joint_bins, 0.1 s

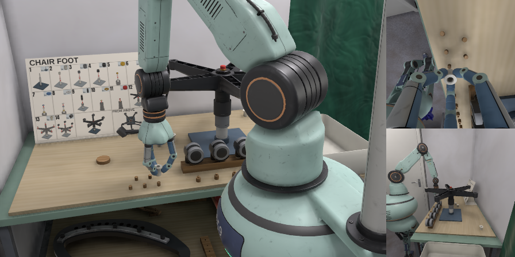R joints 58 36 129 20 14 54, 184 -322 67, 0 0 -100, -66 -75 0, 13, tips 0 -15 146, 12 6 146, -13 8 146. Torso joints 310. Base. Camera 294 576 581, -21 -89 -40, -97 24 -2

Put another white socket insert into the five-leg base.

132 119 125 120 139 133 0 128 128 128 128 128 128 128 128 128 128 128 128 128
